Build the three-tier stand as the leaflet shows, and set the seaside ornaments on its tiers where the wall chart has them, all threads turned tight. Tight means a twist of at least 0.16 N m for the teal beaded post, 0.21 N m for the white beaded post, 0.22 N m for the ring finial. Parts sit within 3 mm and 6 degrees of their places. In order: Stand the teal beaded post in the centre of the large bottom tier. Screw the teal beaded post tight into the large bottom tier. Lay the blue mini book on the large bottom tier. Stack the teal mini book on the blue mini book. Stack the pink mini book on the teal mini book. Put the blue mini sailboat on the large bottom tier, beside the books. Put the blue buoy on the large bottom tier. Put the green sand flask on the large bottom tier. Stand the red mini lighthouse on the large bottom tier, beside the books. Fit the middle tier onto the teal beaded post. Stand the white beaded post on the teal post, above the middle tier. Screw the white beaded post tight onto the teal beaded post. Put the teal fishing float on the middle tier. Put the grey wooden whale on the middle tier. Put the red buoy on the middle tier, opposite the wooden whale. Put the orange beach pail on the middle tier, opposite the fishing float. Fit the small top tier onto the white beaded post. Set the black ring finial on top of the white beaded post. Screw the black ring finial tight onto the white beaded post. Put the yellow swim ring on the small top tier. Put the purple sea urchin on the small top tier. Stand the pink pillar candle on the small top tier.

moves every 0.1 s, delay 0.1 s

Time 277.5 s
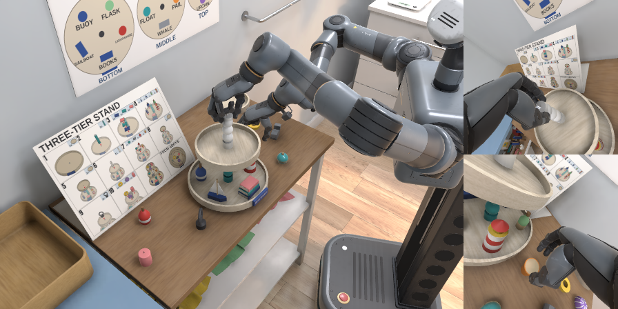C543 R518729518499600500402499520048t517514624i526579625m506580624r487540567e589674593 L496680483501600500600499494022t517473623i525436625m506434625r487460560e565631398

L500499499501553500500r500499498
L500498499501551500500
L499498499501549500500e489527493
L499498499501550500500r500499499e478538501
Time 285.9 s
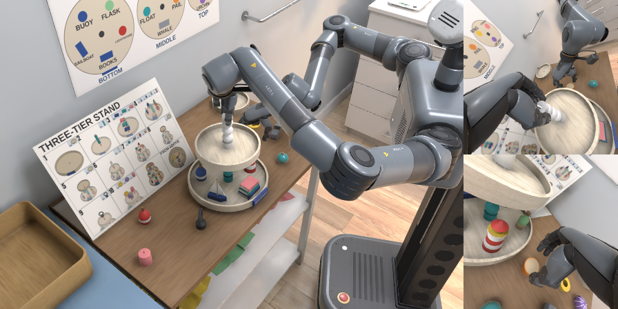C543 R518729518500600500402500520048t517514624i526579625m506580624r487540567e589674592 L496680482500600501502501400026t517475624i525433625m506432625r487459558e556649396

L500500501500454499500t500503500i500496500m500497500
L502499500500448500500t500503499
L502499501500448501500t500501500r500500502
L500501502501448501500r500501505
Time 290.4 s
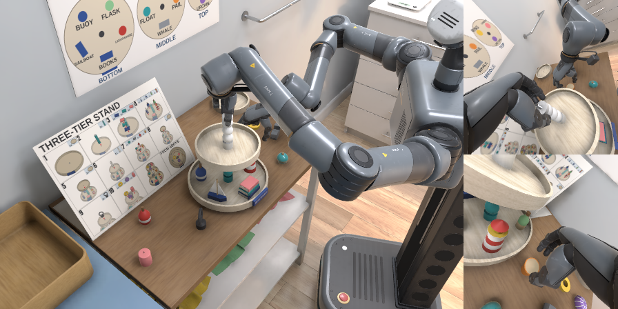C543 R517729518500600500402500520048t517514624i526579625m506580624r487540567e589674592 L495680482501600500512500401032t517478624i526429625m506429625r487460567e557649396

L501499500500450500500
L501498501500448501500e516483489
L500499502500448501500
L500500502500448501500
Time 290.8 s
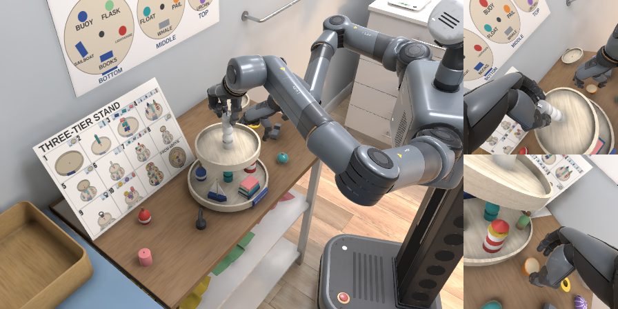C543 R518729518500600500402500520048t517514624i526579625m506580624r487540567e589674592 L496680482501600500571499429032t517478624i526429625m506429625r487460567e563643391

L500500501500446501500e494487517
L499499501500443501500
L499499501500442501500e485485539
L499500501499441501500
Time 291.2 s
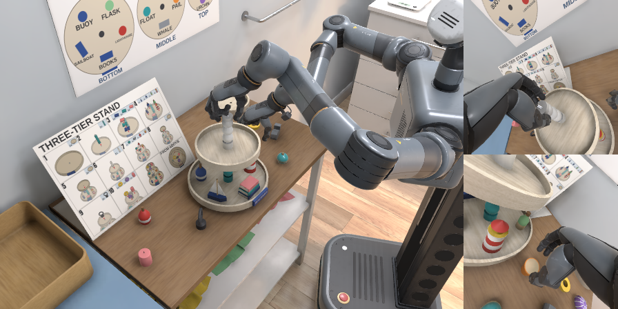C543 R518729518500600500402500520048t517514624i526579625m506580624r487540567e589674592 L495680482502600501600498504032t517478624i526429625m506429625r487460567e559637402

L499500500499441500500t500496500i500503500m500504500e485488552
L500500500499441500500t500494500i500505500m500505500e492482557
L500499500498446500500m500505500e503474558
L501498500498468501500t500501500i500505500m500505500e507479539
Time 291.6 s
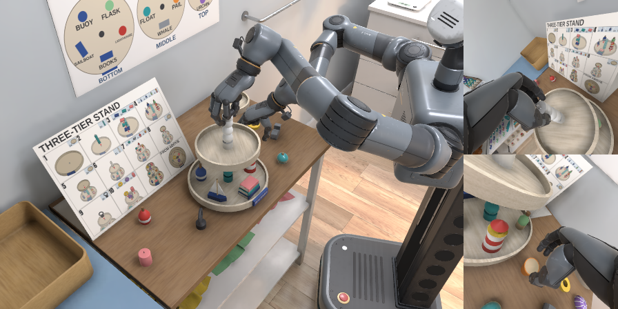C543 R518729518500600500402500520048t517514624i526579625m506580624r487540567e589673592 L495681482501600501553498584025t517475624i525433625m506433625r487460567e555629424

L500498500499489501500i500505500m500500499
Lt500497499i500501500m500502499e504494506
L501499500500506500500t501489498i500503499m500505498r500500499e508489501
L501499501500528500500t501484496i500504498m500507498r500500497e511489480
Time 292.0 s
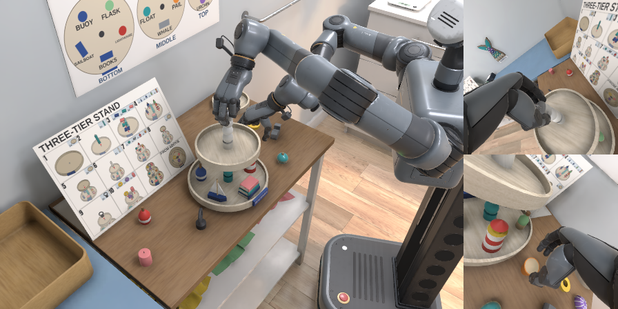C543 R517729518500600500402500520048t517514624i526579625m506580624r487540567e589674592 L495681482500600501546499589025t517476624i525435625m506434624r487460567e558625428

L501499501500548500500t501487497m500506498
L501499499500557500500t501487497i500506498m500507497r500500497
L501499499501559500500t501486496m500509497r500500497
L501499500501559500500t500484496i499507498r500500497
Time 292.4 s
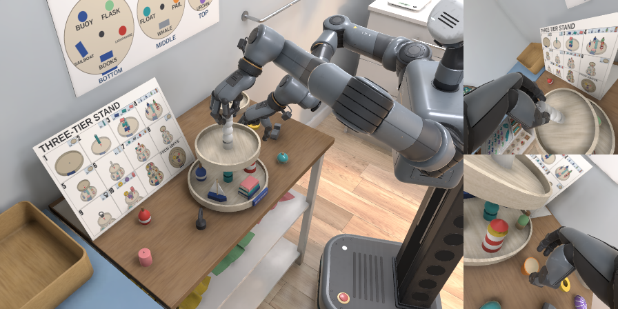C543 R518729518500600500402500520048t517514624i526579625m506580624r487540567e589674592 L495681482501600500596499527022t518473624i525435624m506434624r487460563e563627408

L501499500501558500500t500482495i499508498m500509497r500500497
L501499499501555500500r500500497e510516467
L500499499501552500500
L500499499501551500500m500510496r500499498
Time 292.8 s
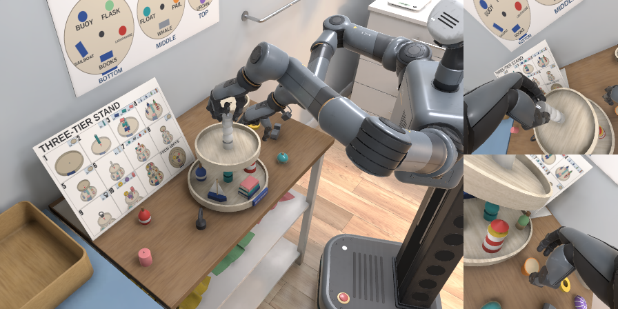C543 R518729518500600500402500520048t517514624i526579625m506580624r487540567e589673592 L496681482501600500589499455022t517473623i525435624m506434625r487460559e566634393

L499499499501550500500e488527494
L499498500501550499500e477538502
L499499499500552499500r500499499
L499499499501546499500t500489497i500505499m500506498
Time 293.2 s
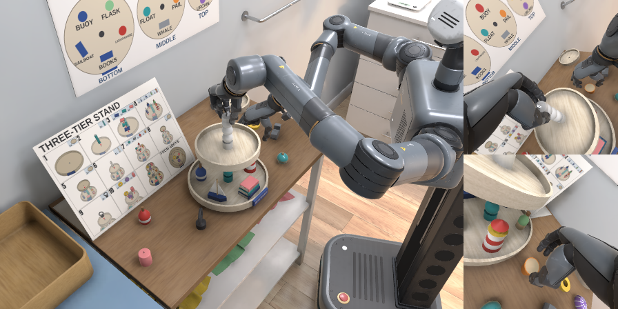C543 R518729518500600500402500520048t517514624i526579625m506580624r487540567e589673592 L496680482499600500524500403022t518473624i525436624m506435624r487459557e559646394

L499498500501526499500t500498500i500501500m500501500r500501500
Lt500501500i500499500m500499500r500501501
L500499500500501499500t499501500i500499500m500498500
L500499500500492499500t499501500i500498500m500498500
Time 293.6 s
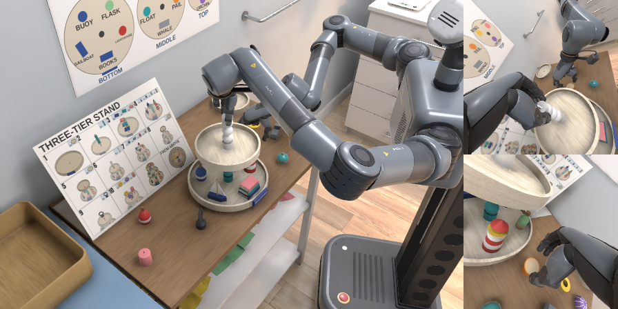C543 R518729518500600500402500520048t517514624i526579625m506580624r487540567e589673592 L496680482500600501501501400025t518475624i525434625m506433625r487459558e556649397

L499500500500471499500t499502500i500498500m500497500
L500500500500454500500t499503500i500497500m500497500
L502500501500448500500
L502500501500448500500t500501500
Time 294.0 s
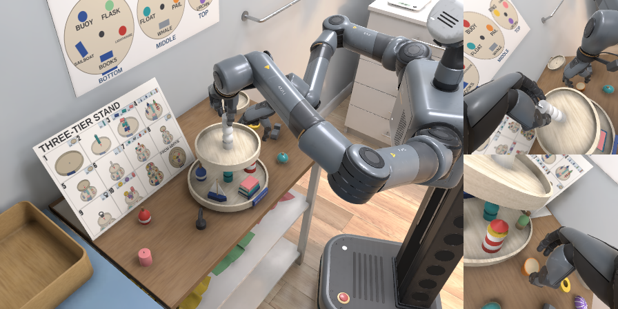C543 R518729518500600500402500520048t517514624i526579625m506580624r487540567e589673592 L495680482500600500547500412031t517478624i526431625m506430625r487459558e562645391

L500500502500448500500i500499500r500500504
L499500502500447500500i500499500r500501506e498487512
L499501501500445501500t500499500i500499500r500501506
L499500500500442501500m500499500r500500504
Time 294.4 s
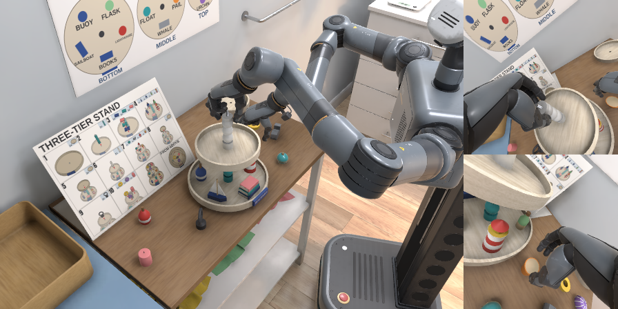C543 R518729518500600500402500520048t517514624i526579625m506580624r487540567e589674592 L496680482502600501596499471032t517478624i526430625m506430625r487460563e561639395

L499500500500440501500r500500503e484485543
L499500500499440500500t500498500i500501500m500501500
L499500501498441500500t500494500i499505500m500505500r500500501e487487556
L500501501498441499500e497477562
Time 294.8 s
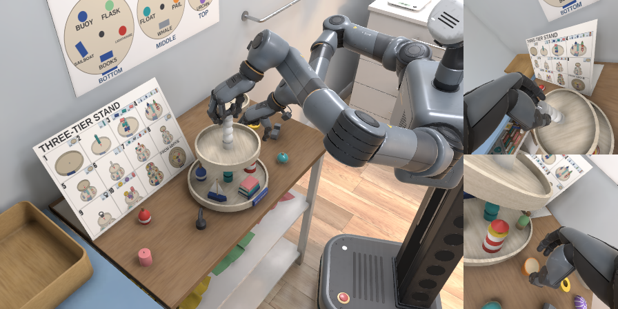C543 R518729518500600500402500520048t517514624i526579625m506580624r487540567e589674592 L495681482501600502583498556031t517477624i526430625m506430625r487460566e555634415

L501500500498456500500t500499500i499506500m500505500e506475550
L501498499499479501500i499506500m500501500e507484526
Lt500497499i500501500m500502499
Lt501489498i500503499m500505498r500499499e504494504
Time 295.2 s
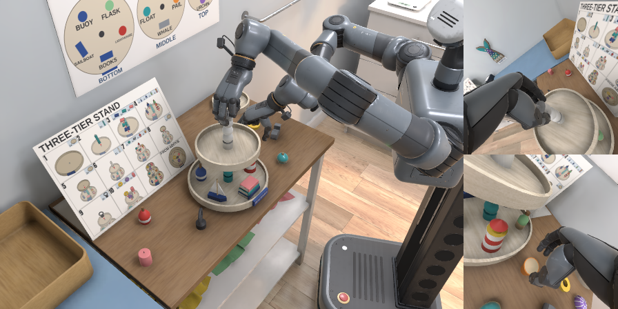C543 R518729518500600500402500520048t517514624i526579625m506580624r487540567e589674592 L495681482500600501545499589025t517475624i525436625m506433625r487460566e557627428

L501499500499516499500t501482495i500506497m500508497r500500497e509489492
L501499501499540500500t501480494i499507497m500508497
L501499499500554500500t501480494i499509497m500509496r500500497
L501499498501558500500r500500497
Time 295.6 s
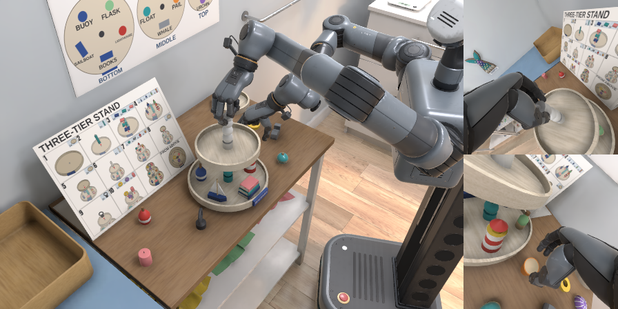C543 R518729518500600500402500520048t517514624i526579625m506580624r487540567e589673592 L495681483501600500575500566022t517472623i525435624m506433625r487460564e561625416

L501499499501559500500t501482495r500500497
L501499499501559500500m500509497r500500497e514516452
L500499499501557500500
L500499499501554500500r500499497
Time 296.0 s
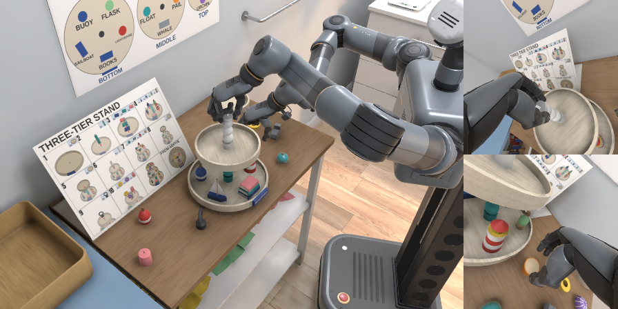C543 R518729518500600500402500520048t517514624i526579625m506580624r487540567e589674592 L496681483501600500599499483022t517473624i525436624m506434624r487460560e566631396

L500499499501552500500
L499499499501550500500e494520490
L499498499501549500500r500499499e483531498
L499498499501552500500e475538507
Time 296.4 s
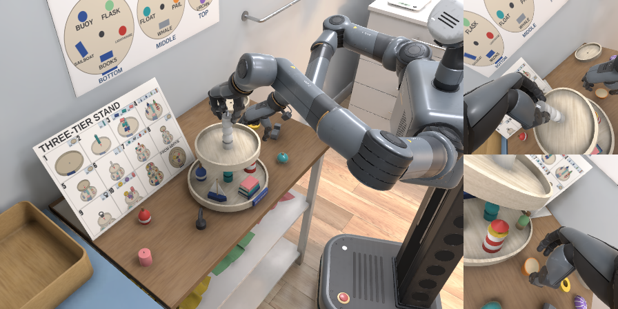C543 R518729518500600500402500520048t517514624i526579625m506580624r487540567e589673592 L496681482500600500551500414022t517473624i525436624m506434624r487459557e563641391

L498499499501553499500t500484495i499507498m500508497r500499499
L498498500501537499500t500493498i500503499m500503499
L499498500501515499500t499500500i500499500m500499500r500501501
Lt499501500r500501501
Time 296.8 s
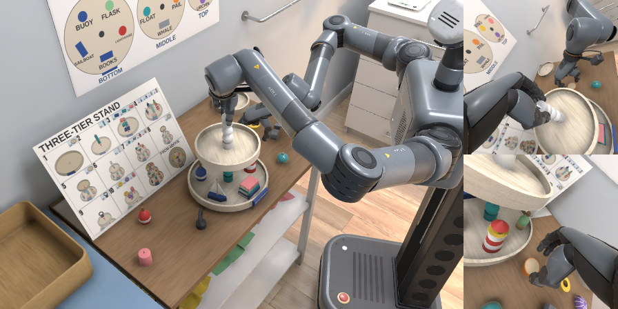C543 R518729518500600500402500520048t517514624i526579625m506580624r487540567e589673592 L496681482500600501501501400024t518474624i525434624m506433625r487458557e556650397

Lt499501500i500499500m500498500
L500500500500500500500t500502500i500498500m500498500
L500500501t500503500i500497500m500496500
Lt500503500i500497500m500498500
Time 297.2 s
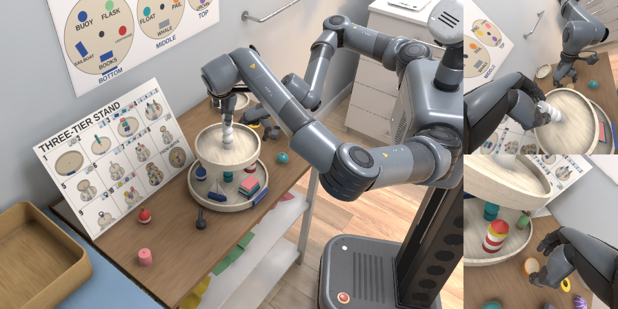C543 R518729518500600500402500520048t517514624i526579625m506580624r487540567e589673592 L496680482500600501501501400029t518476624i525432625m506430625r487459557e555650397

L500500500500484499500m500499500
L500500500500462500500r500501503
L501500500500450500500i500499500r500501505
L502499501500448500500t499500500r500501506e517483488
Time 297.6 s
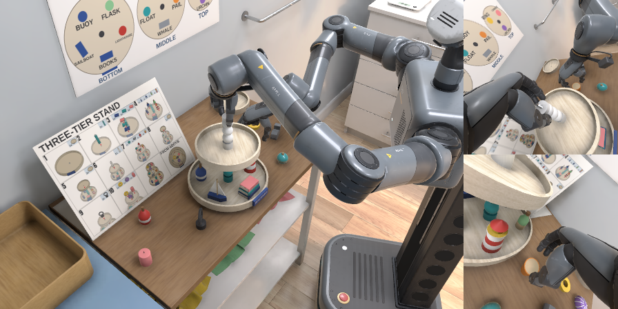C543 R518729518500600500402500520048t517514624i526579625m506580624r487540567e589674592 L496680482501600500546500411032t518478624i526430625m506429625r487460560e561646391

L500500502500448500500r500500505
L499500502500448501500r500500504
L499500501500447501500t500499500
L499500500500444501500e489485527
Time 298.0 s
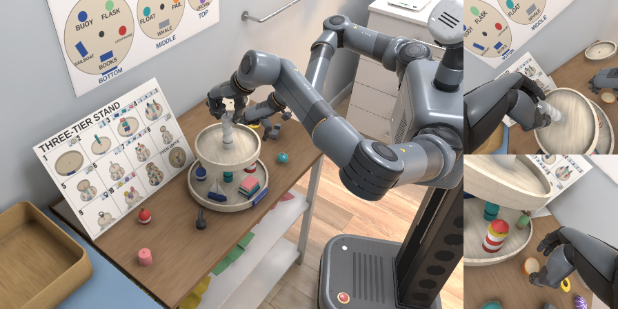C543 R518729518500600500402500520048t517514624i526579625m506580624r487540567e589674592 L495681482501600501595499469033t517478624i526429625m506429625r487460566e562641393

L500500501499441501500r500500501
L499499501499441501500
L499500501499441500500t500496500i500503500m500503500e485488552
L499501500499441499500t500494500i500505500m500505500e492482557
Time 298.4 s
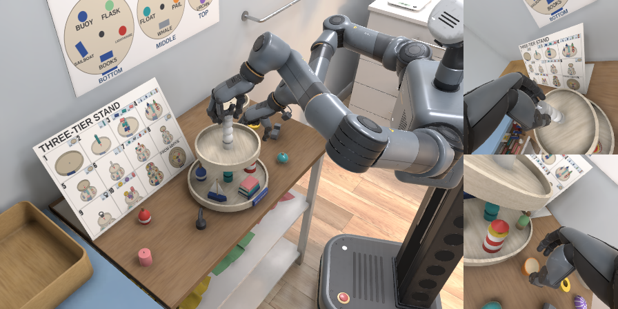C543 R518729518500600500402500520048t517514624i526579625m506580624r487540567e589674592 L495681482501600502584498554031t517477624i526430625m506430625r487460567e555635412

L501500500498445500500i500505500m500505500e502475559
L501498499498465501500t500500499i500505500m500505500e507479541
Li500505500m500500499e506488518
L501499499500498500500t501494498i500502499m500504498
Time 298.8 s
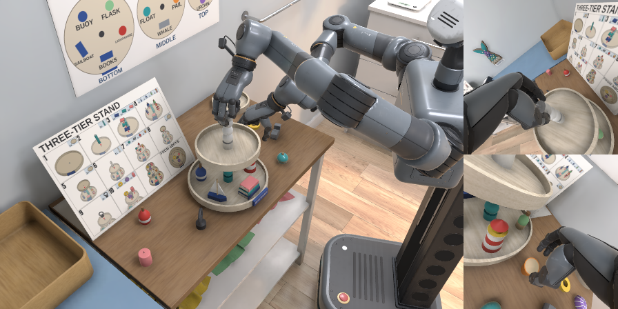C543 R518729518500600500402500520048t517514624i526579625m506580624r487540567e589674592 L495681482500600501546499589025t516475624i525435625m506433626r487460567e557627428

L501499499500504500500t501485497i500503498m500506497r500500498e506491502
L501499500500525500500t501483497i500504498m500507498r500500497e511488484
L501499501500546500500i500505499r500500497
L501499499500557500500t501484496i499507499m500508498r500500497
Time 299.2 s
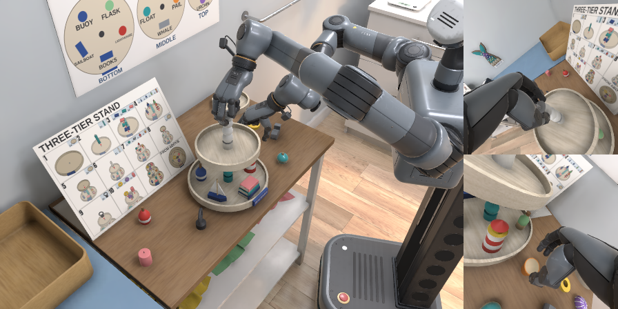C543 R518729518500600500402500520048t517514624i526579625m506580624r487540567e589674592 L495681483501600501566499575022t517473623i525435624m506433625r487460564e560624420

L501500498500559500500t501483495i499508498m500510496r500500497
L500500499500559500500t501482494i499509497r500500497
L500500500501559500500r500500497
L501499499501556500500i499507498r500500497e511516465
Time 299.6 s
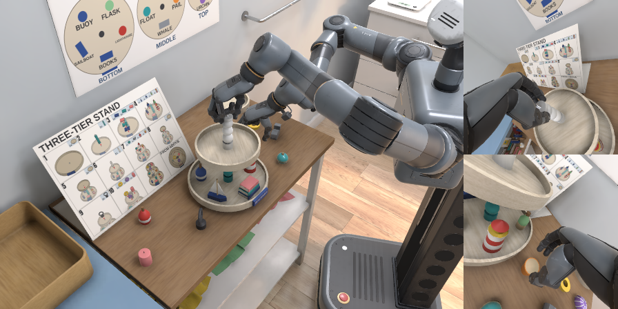C543 R518729518500600500402500520048t517514624i526579625m506580624r487540567e589674592 L496681483501600500600499496022t517473623i525436624m506434624r487460561e565631398

L500499498501553500500
L500499499501551500500m500509497r500499498
L499499500501549500500e489526493
L499499500501550500500e478537501
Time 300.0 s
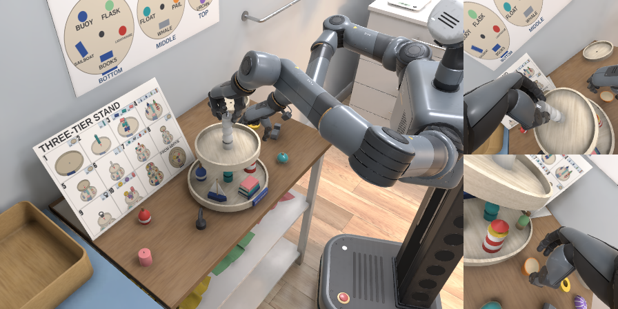C543 R518729518500600500402500520048t517514624i526579625m506580624r487540567e589674592 L496681482500600500568500426022t517473623i525435624m506434625r487459558e565639391

L499499499500553499500t500481495r500499499e473537512
L499499499501549499500t500488497i500505499m500506498
L499499501501529499500t500497500i500502500m500502500r500500501
L499499500t499501500i500499500m500499500r500501501
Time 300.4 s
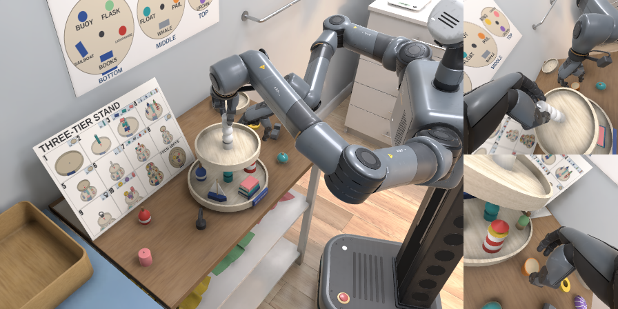C543 R518729518500600500402500520048t517514624i526579625m506580624r487540567e589674592 L496681482500600501504501400022t519473624i525435625m506434625r487458557e556650397

L500499500t498501500m500498500
L500499500500493499500t498501499i500498499m500497499
L500500501500473500500t499502500i500498500m500497500
L500500500500455500500t499499500i500499500m500503500r500501509e520485479
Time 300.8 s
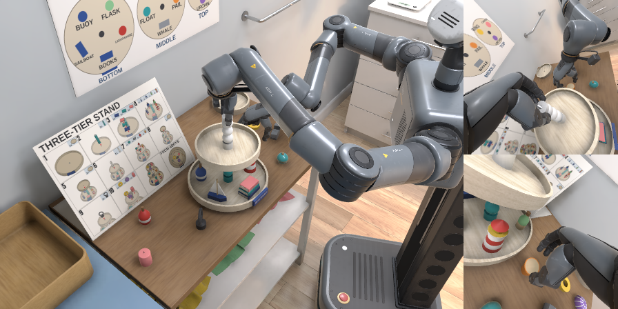C543 R518729518500600500402500520048t517514624i526579625m506580624r487540567e589674592 L495680482500600501511501401027t518476624i525433624m506432624r487459558e557649394

L501500500500449500500i500499500
L501499501501449500500t500499500m500505500
L500500502501464501500t500498500m500501500
L500501502500485501500t501491498i500503499m500504498r500499499
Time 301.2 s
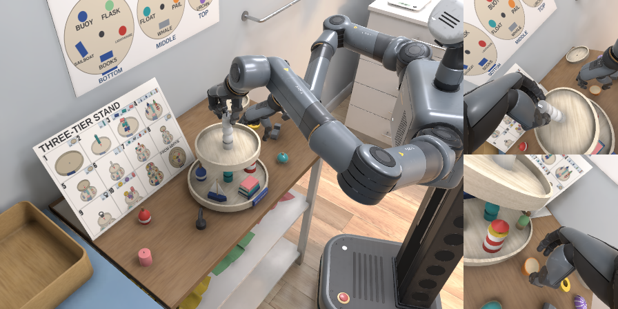C543 R518729518500600500402500520048t517514624i526579625m506580624r487540567e589673592 L496680482501600501573500432027t517476624i525431624m506434625r487460567e563643390

L500501500500497500500t501484496i499507499m500506497r500500497
Lt502480495i499509499m500508497
L500500501500509500500r500500497
L500500501500521500500i499507498m500509497r500500497e499501501
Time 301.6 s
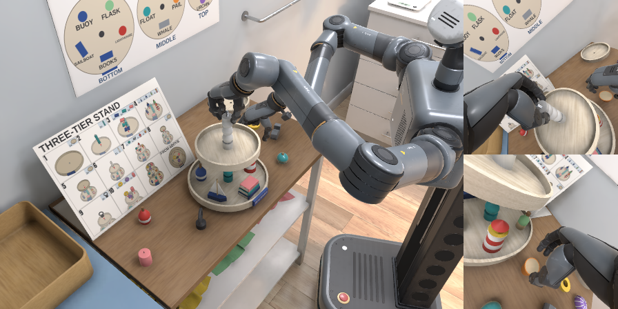C543 R518729518500600500402500520048t517514624i526579625m506580624r487540567e589674592 L496681482500600501577500436022t516473623i525434624m506435624r487460564e563643390

L500500500500528500500t502482495r500500497
L500500500500530500500m500508497r500500497
L501500502500522500500t499482495i499508498r500500497
R500500501 L501499502500510500500
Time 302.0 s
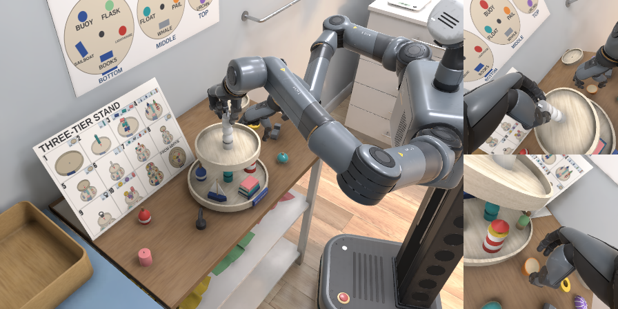C543 R518729518500600500402500520048t517514624i526579625m506580624r487540567e589674592 L496680482500600501544501410022t520473624i525434624m506436624r487460559e561645391

Lr500499498
hold
Lt497484495i500507498m500507497r500499499
Lt499493498i500503499m500503499
Lt500501500i500499500m500499500r500501501
hold
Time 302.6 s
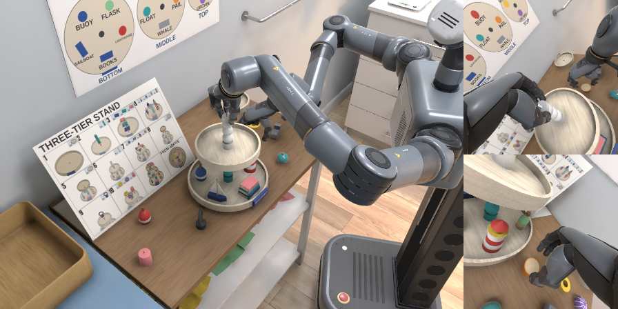C543 R518729518500600500402500520048t517514624i526579625m506580624r487540567e589674592 L496680482500600501542501409024t520474624i525434624m506435624r487459558e561646391

L500500500t500501500i500498500m500498500
Lt500501500i500497500m500498500
Lt500503500i500496500m500496500
Lm500497500
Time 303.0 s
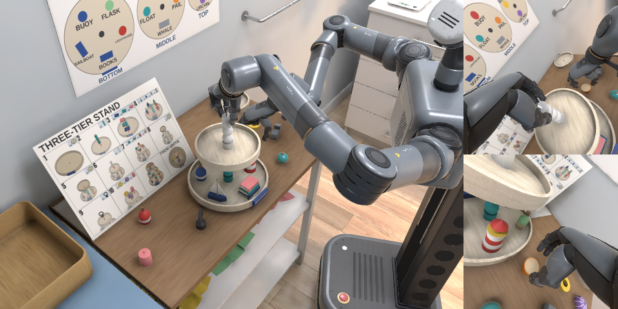C543 R518729518500600500402500520048t517514624i526579625m506580624r487540567e589674593 L496680482500600501542501409028t520476624i525431624m506433624r487460558e561646392

hold
Lt499500500m500498500r500500503
Lt498500500r500500505
Li500499500r500500506
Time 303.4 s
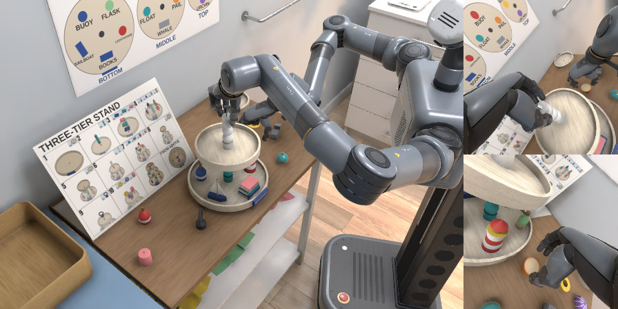C543 R518729518500600500402500520048t517514624i526579625m506580624r487540567e589674593 L496680482500600501542501409033t519478624i526429624m506429624r487460560e561646391

L500500500500499500500r500500505
L500500500500484500500t499500500
L500500500500464500500
L501499500500452500500r500500501
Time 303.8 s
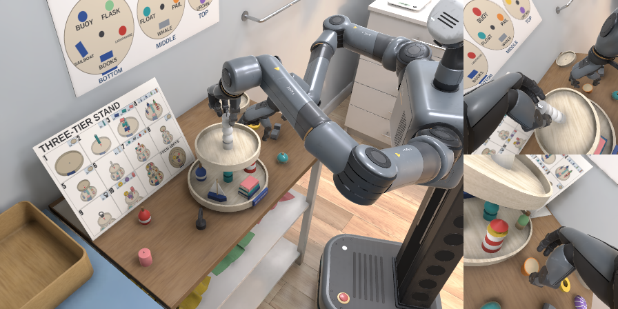C543 R517729518500600500402500520048t517514624i526579625m506580624r487540567e589674592 L495681482501600501564500423034t517478624i526428624m506429624r487460566e563644390

L501499501500448500500e501485509
R500500500 L500499502500453501500t500495500i500503500m500504500
R500500500 L499500501500473501500t500494500i500504500m500505500
Lt500494500i500504500m500505500
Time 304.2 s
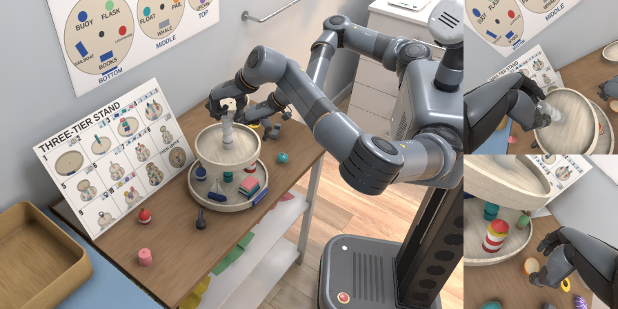C543 R518729518500600500402500520048t517514624i526579625m506580624r487540567e589674592 L496681483501600501597500475028t517475624i526431624m506432625r487460567e562639394

Lt500500499i500504500m500505500
Li500504500m500501500
Li500504500
Lt500496500i500500499m500502499
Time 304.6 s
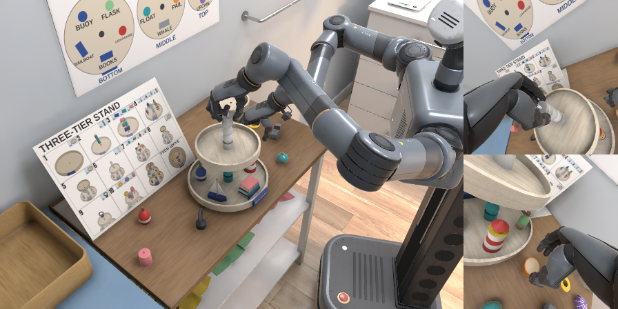C543 R518729518500600500402500520048t517514624i526579625m506580624r487540567e589674592 L495681482501600501597500475026t517476623i525435625m506434625r487460567e562639394

Lt501484497i500504499m500508498r500500498
Lt502476494i499509498m500511496r500500497
Li499510497r500500497
L500500500500503500500t502477493i499511497m500512495r500500497
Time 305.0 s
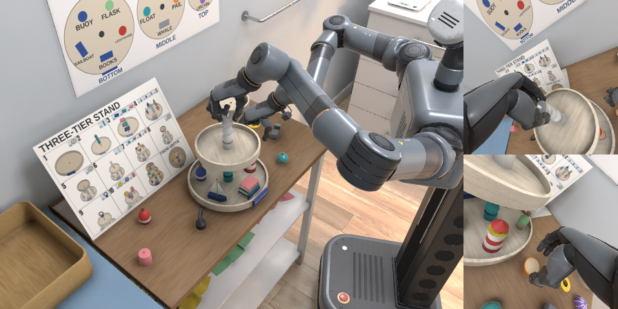C543 R518729518500600500402500520048t517514624i526579625m506580624r487540567e589674592 L496681482501600501597500475022t517473624i525435624m506435625r487460564e562639394

L500501500500512500500m500513495r500500497
L500501500500521500500t502476492r500500497
L500501500500525500500t502474491i499512496m500513495r500500497
L500501500500525500500t500471490i499514496m500514494r500500497
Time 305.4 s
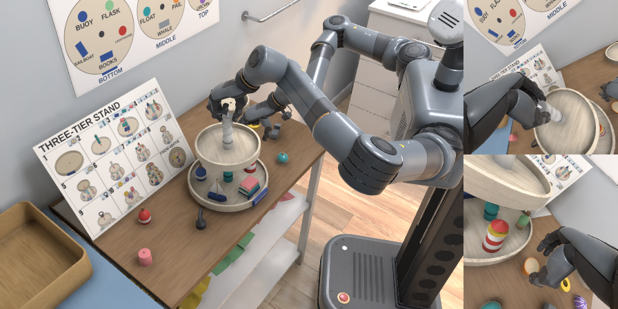C543 R518729518500600500402500520048t517514624i526579625m506580624r487540567e589674592 L496681482500600501587500451021t520473623i525435624m506436624r487460560e563641391

L500501501500526500500t499470489i499515495m500515494
L501501501500526500500r500499498e500503498
L501501500500526500500t498470489
R500500501 L501501501500523500500t496471489r500499499
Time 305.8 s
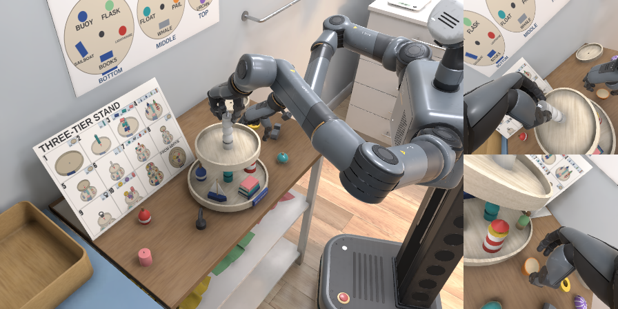C543 R518729518500600500402500520048t517514624i526579625m506580624r487540567e589674592 L496681482500600501566501425020t522472624i525435624m506437624r487459558e563643390

L500501502500514500500
Lr500499499
hold
Lt494471489r500499499
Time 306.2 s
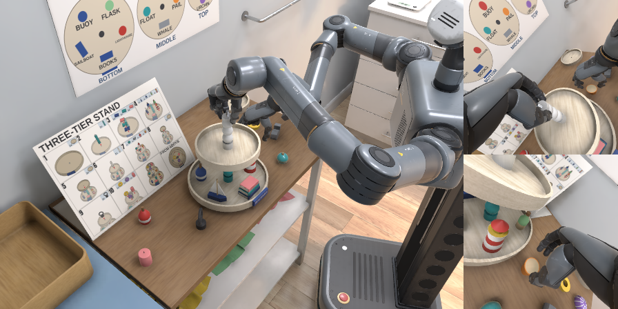C543 R518729518500600500402500520048t517514624i526579625m506580624r487540567e589674593 L496681482500600501554501416020t522472624i525435624m506437624r487458556e562644391

Lt497481494i499510497m500509496
L501500501t499495499i500502499m500502499
L501499501t500501500i500499500m500499500r500501501
Lt499501500i500499500m500499500
L500499500500494500500t499501500i500498500m500499500
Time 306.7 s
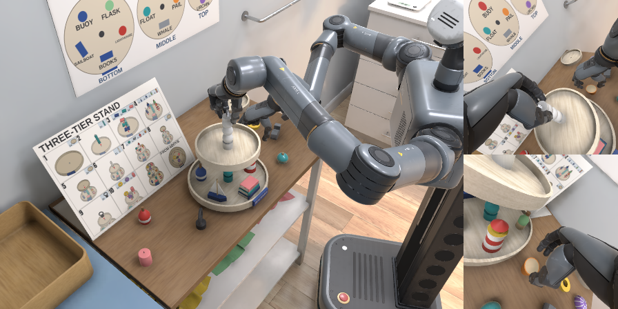C543 R518729518500600500402500520048t517514624i526579625m506580624r487540567e589674593 L496680483500600501554501416025t522475624i525434624m506434625r487458557e562644391

L500500499500475500500t500501500i500497500m500498500
R500500499 L500500500500459500500t499504499i500495500m500494499r500500502
L500500501500450500500t496504499m500494499r500501505e500486510
L499500501500446500500t495498500i500501500m500501500r500501509
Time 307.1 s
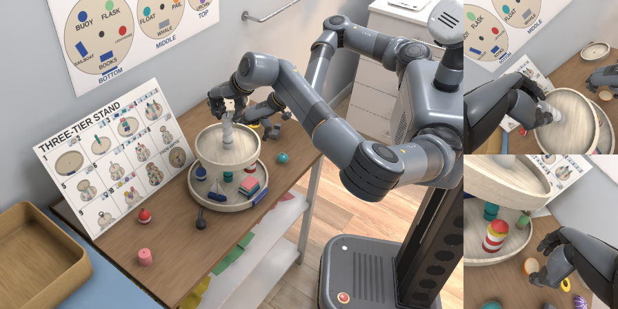C543 R518729518500600500402500520048t517514624i526579625m506580624r487540567e589674592 L496681482501600501593499463033t520479623i526429624m506429624r487459561e563640392

L499499501500460501500t496495500i500504500
Lm500504500
L500500499500496501500t499498500i500504500m500505500
Lt500501500i500504500m500505500
